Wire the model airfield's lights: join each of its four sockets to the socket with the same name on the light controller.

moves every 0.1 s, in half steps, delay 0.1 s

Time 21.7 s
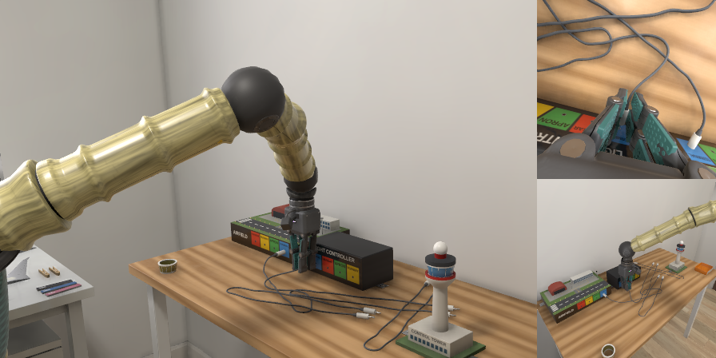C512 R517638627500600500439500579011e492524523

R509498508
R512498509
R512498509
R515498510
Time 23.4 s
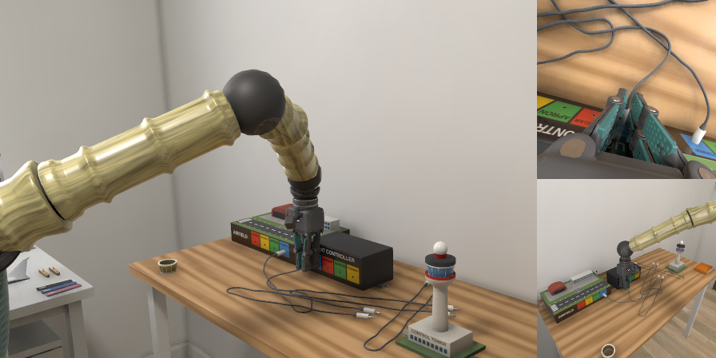C512 R519638629500600500439500579011e492524525

R497498499
hold
hold
hold
R498498501
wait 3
R499498498500500500513
hold
hold
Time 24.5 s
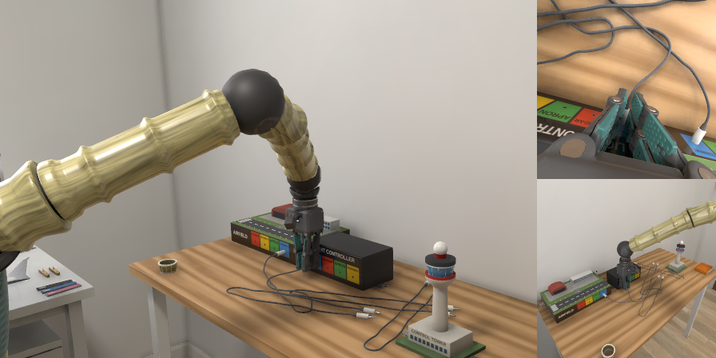C512 R519638629500600500439500579016e492524525

hold
hold
R497494499
R494482497
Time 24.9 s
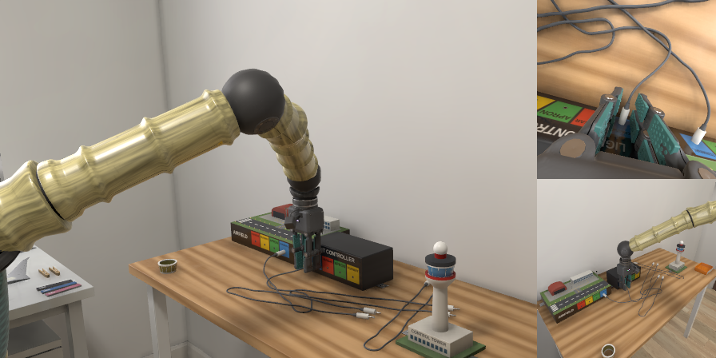C512 R519638629500600500439500579024e492524525

R492468486500502500500
R491458473500504500520
R496464452500514500500
R504480431500526500500e503480436
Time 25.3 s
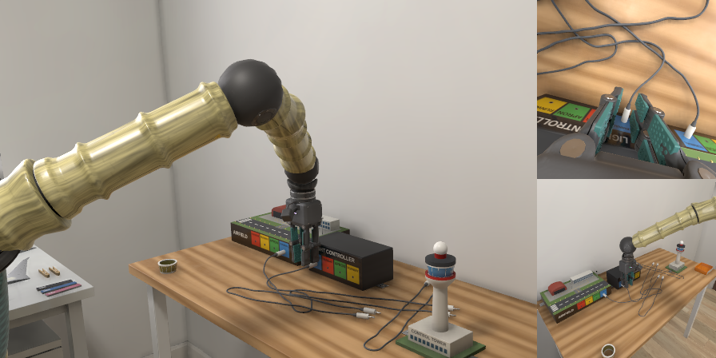C512 R518630621501600500445500584044e491518518

R519494420500540500500e505488428
R534502414498552501500
R545502414498558501500
R553502415498560501500e500492440
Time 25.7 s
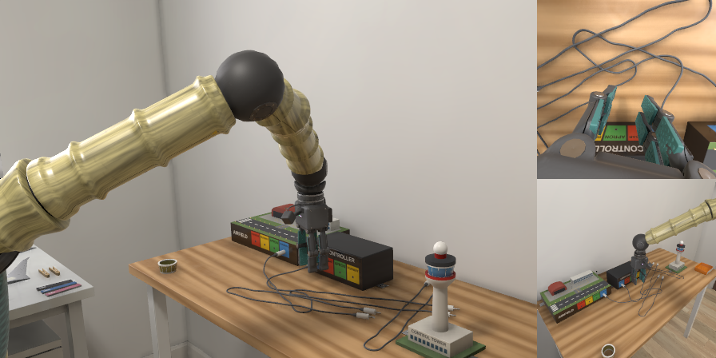C512 R525630605501600500475500597044e491515503

R555502415498560501500e502498439
R555504415500558500500e499498445
R554504421499558498500e497496451
R548502427497558499500e497496458
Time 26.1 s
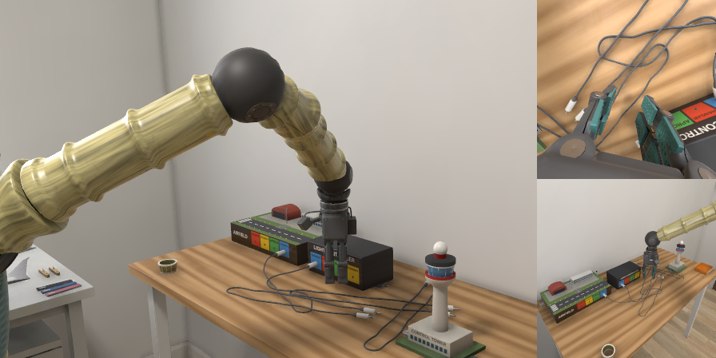C512 R537631586501600500520500598044e491515491

R545502433498554501500e496496465
R540508438500550500500e497500470
R532510454499536498500e498502480
R518512471497520499500
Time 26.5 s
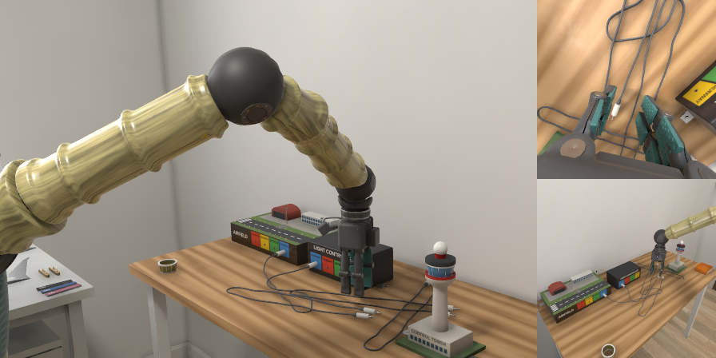C512 R545633573501600500553500585044e491515484

R508508486
R501504495500502500500
hold
R498498501
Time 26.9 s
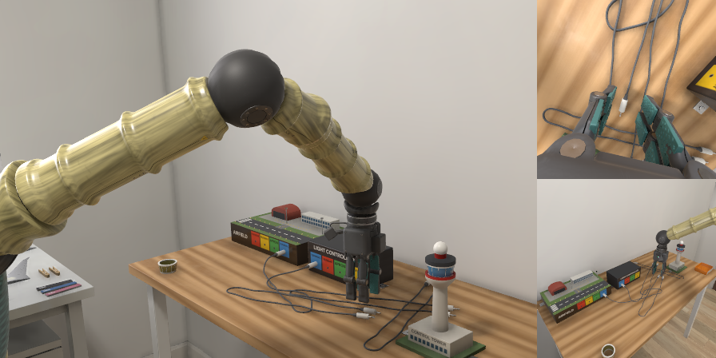C512 R547634571500600500556500583044e491515483

hold
hold
hold
R498496501
hold
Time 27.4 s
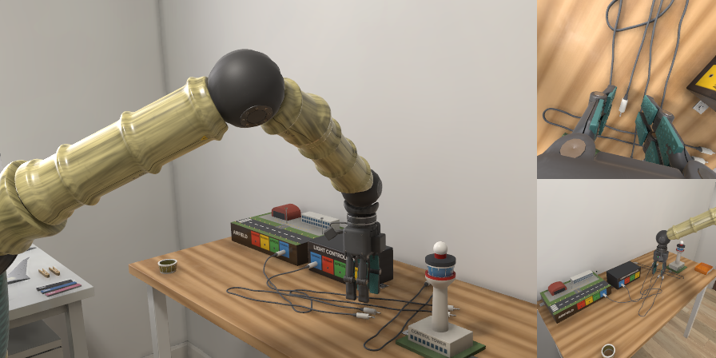C512 R547634571500600500556500583044e491515483

hold
hold
R498508501500500500475
R500516500
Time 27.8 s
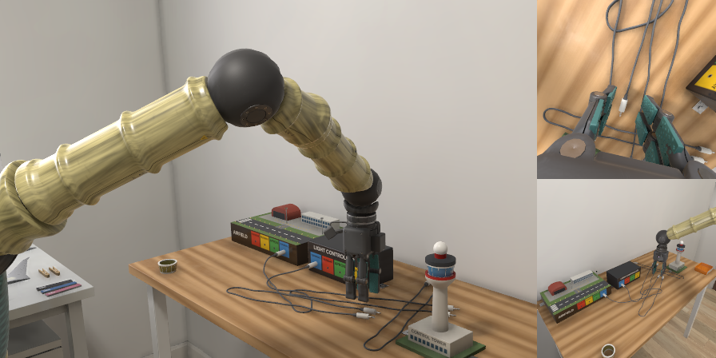C512 R546634571500600500556500583043e491515483

R500522500
R500526500
R500528500500498500500
R501526502e507514505
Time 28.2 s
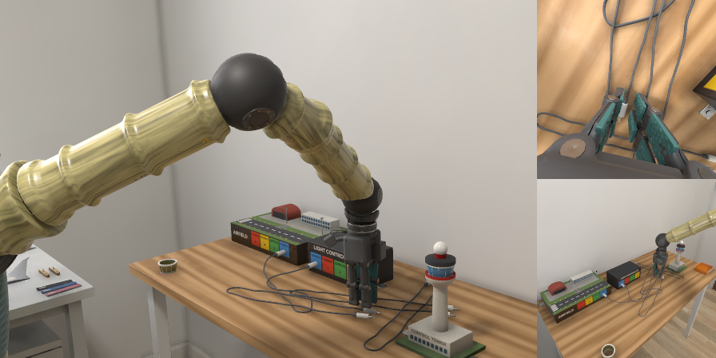C512 R547640571500600500555500583019e492517486

R498520501e505512501
R497514499e503508501
R498508501e503506501
hold
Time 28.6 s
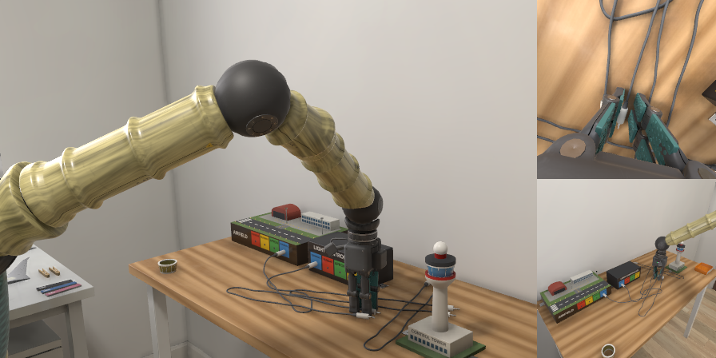C512 R547643571500600500555500583019e493519486

hold
hold
R500502500500500500491
R500502500500500500491
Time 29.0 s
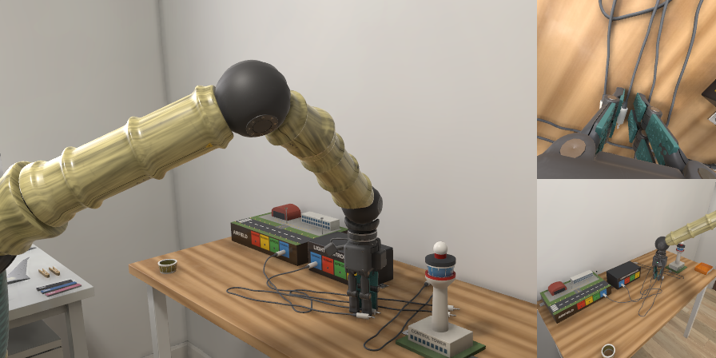C512 R547644571500600500555500583012e493519486

R499502498500500500486
hold
hold
R498502501
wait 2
R500496500
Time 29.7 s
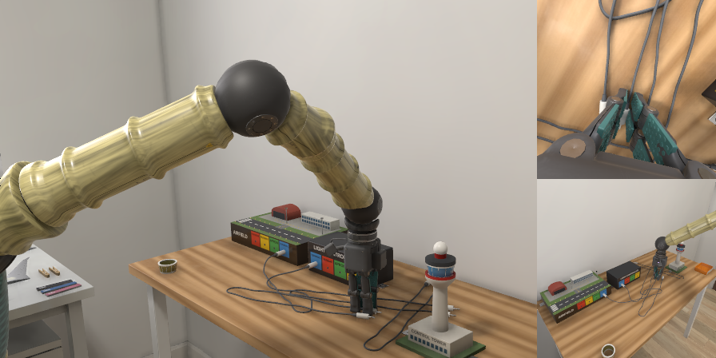C512 R547644571501600500555500583011e493519486

R498486501
R497470502500498500500
R492456507500496500500
R485452518500488500500
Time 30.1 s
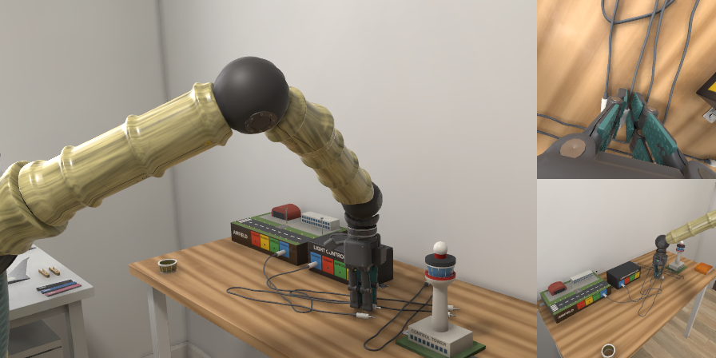C512 R546638572500600500554500584011e492517485

R474454531500482500500e492484502
R464464546500478500500e495486515
R454478556500474500500e496488530
R447488569500472500500e497488543
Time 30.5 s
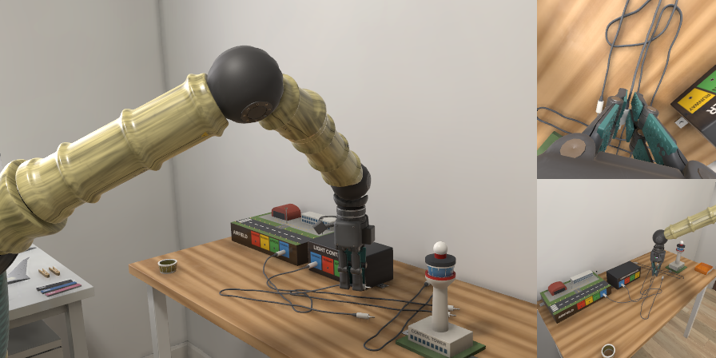C512 R538631583501600500537500593011e490513488

R443496574500472500500e498492549
R440496576500472500500e498494554
R436498578500474500500e496494558
R436498582500474500500e494494561
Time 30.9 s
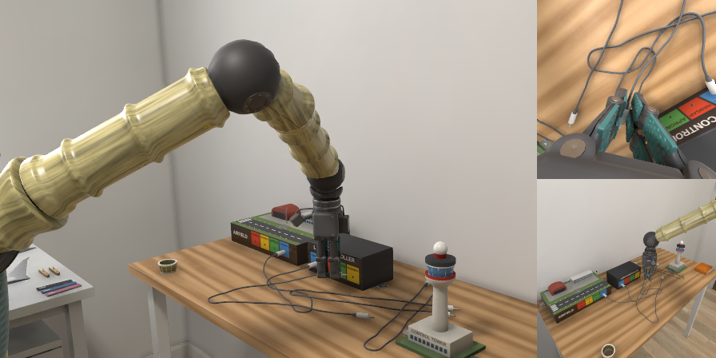C512 R525630599501600499518501598011e490511500

R434498586502472499500e494496566
R430498588503472501500e492498567
R430498588501474502500e490500570
R430500588500474500500e489502573
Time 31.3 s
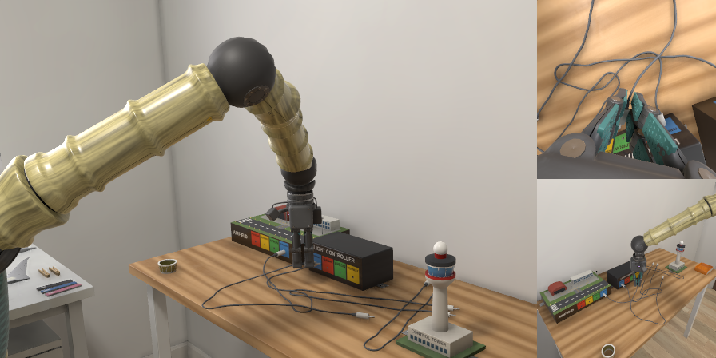C512 R510630619501600500497501600011e488510515

R430498591500472500500e485502575
R429498589502472499500e483504574
R430498588502474499500e482508573
R432498587501474502500e482510573
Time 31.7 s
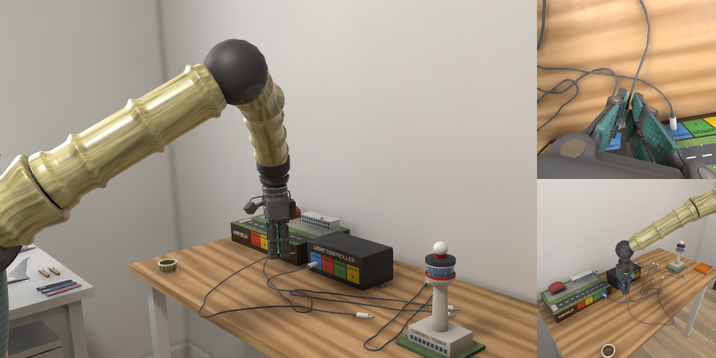C512 R497630636501600500479501598011e484511532

R434498586501472502500e479510572
R435500583502472499500e478512570
R435500581502474499500e477514568
R440500576500474500500e477516564
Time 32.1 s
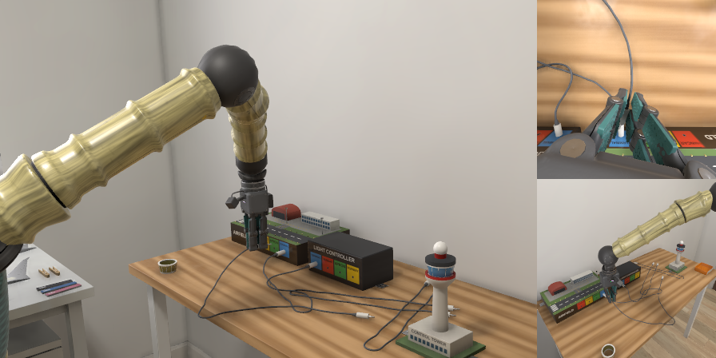C512 R483630654501600500460500592011e479514548

R445500573500474500500e476518562
R448502571501474502500e477520557
R454506568503476501500e478522554
R468518557502482499500e482528549
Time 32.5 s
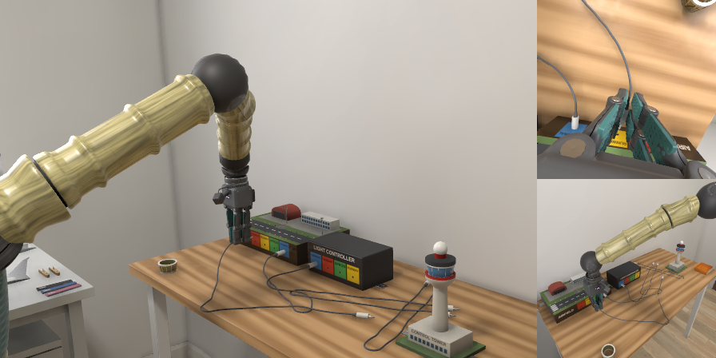C512 R471631671501600500442500581011e474518561

R484526548502490499500
R503528533
R515524522
R516516512500500500500
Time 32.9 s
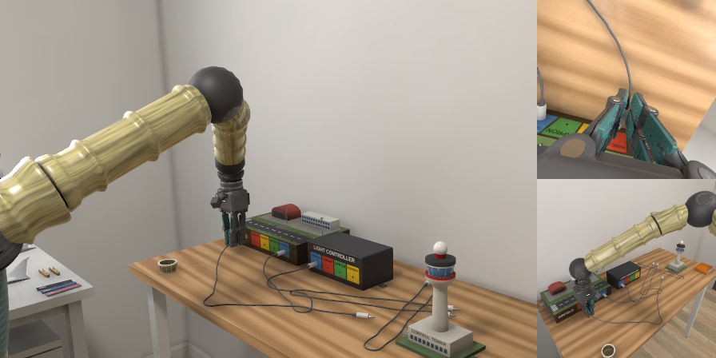C512 R471637677501600500440500580011e472525569

R511508507
R506502503
R503500501
hold
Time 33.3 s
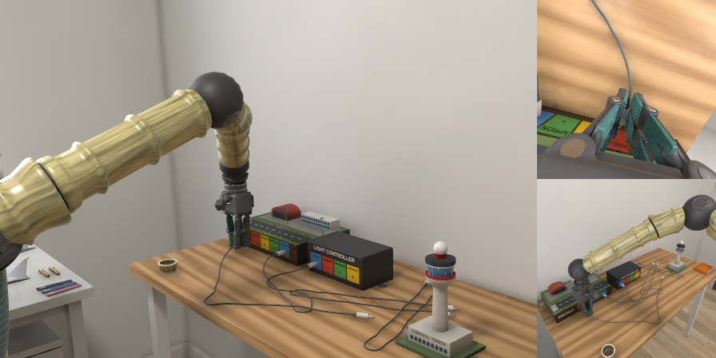C512 R473638678501600500439500580011e472526570

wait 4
R499500498
hold
R500500500
hold
hold
R501500502
R505500504
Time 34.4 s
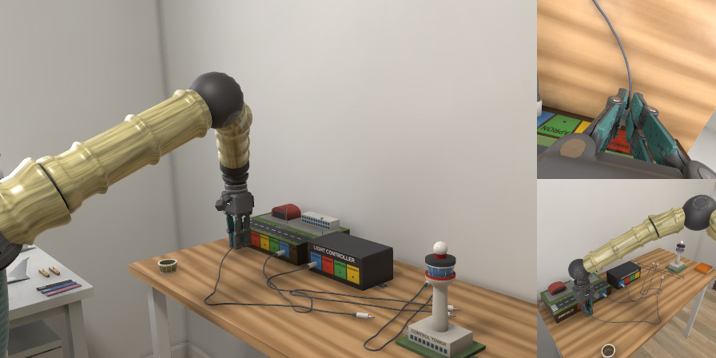C512 R473638678501600500439500580011e472526570

R508500507
R508498507
R508498507
R507498508
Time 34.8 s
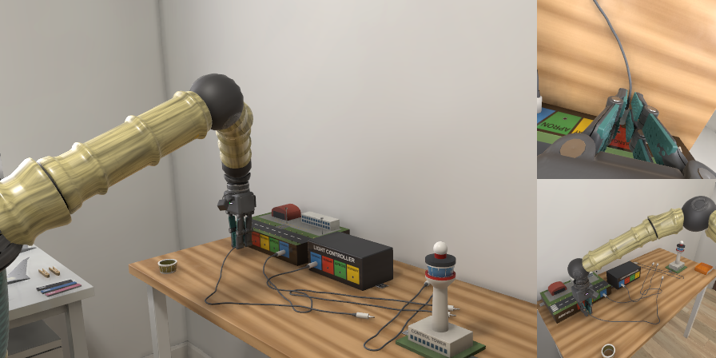C512 R475638679501600500439500580011e472527571

R507500508
R508500507
R508500507
R512500509e504512500
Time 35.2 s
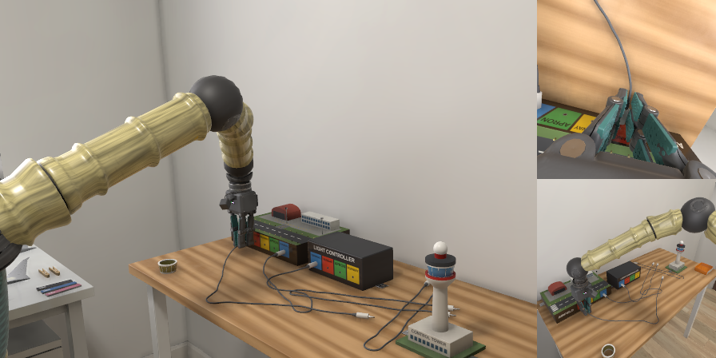C512 R476638680500600499439500580011e472529572

R516500512e504512500
R520500514e501508502
R501502502502500499500
hold
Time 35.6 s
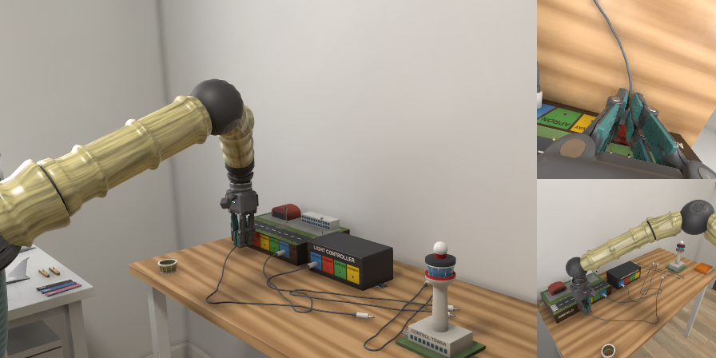C512 R476638681499600499440500580011e472530571

hold
hold
hold
R500498500
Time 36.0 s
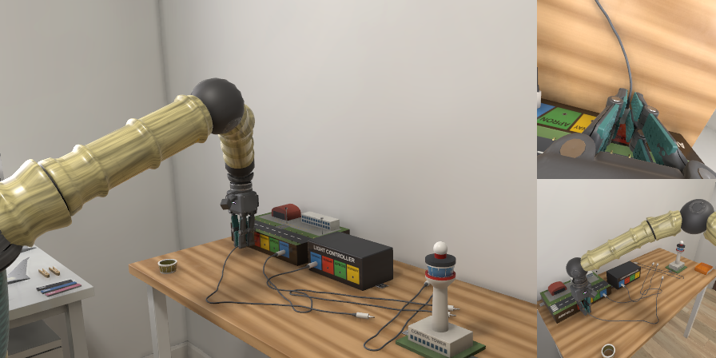C512 R476638681500600499440500580011e472529571

R498498497502500499500
R492498493
R487498489
R487498489
